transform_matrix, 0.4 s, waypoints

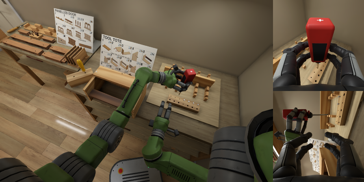R 378 -203 960, 87 -47 -13, -12 6 -99, 34, tips 19 -24 147, 18 25 147, -18 25 146, -18 -25 147. L 483 -337 1024, 0 -94 -34, -100 0 1, 35, tips 18 25 146, 18 -25 145, -18 -25 145, -18 25 146. Base. Camera 102 -12 1560, 55 -7 -83, -13 -99 0
right matrix: -0.471 -0.120 0.874 0.378 -0.882 0.061 -0.467 -0.203 0.003 -0.991 -0.135 0.960; gripper: 0.034; thumb: 0.019 -0.024 0.147; index: 0.018 0.025 0.147; middle: -0.018 0.025 0.146; ring: -0.018 -0.025 0.147
left matrix: 0.011 -1.000 -0.005 0.483 -0.335 0.001 -0.942 -0.337 0.942 0.012 -0.335 1.024; gripper: 0.035; thumb: 0.018 0.025 0.146; index: 0.018 -0.025 0.145; middle: -0.018 -0.025 0.145; ring: -0.018 0.025 0.146
base: 0.000 0.000 0.000

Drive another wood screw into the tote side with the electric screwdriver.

right matrix: -0.498 -0.123 0.858 0.381 -0.867 0.066 -0.494 -0.221 0.004 -0.990 -0.139 0.938; thumb: 0.019 -0.024 0.146; middle: -0.018 0.026 0.147
left matrix: 0.011 -1.000 0.002 0.473 -0.332 -0.005 -0.943 -0.383 0.943 0.010 -0.332 1.009; gripper: 0.020; thumb: 0.018 -0.013 0.125; index: 0.018 0.025 0.115; middle: -0.018 0.024 0.115; ring: -0.018 -0.025 0.114
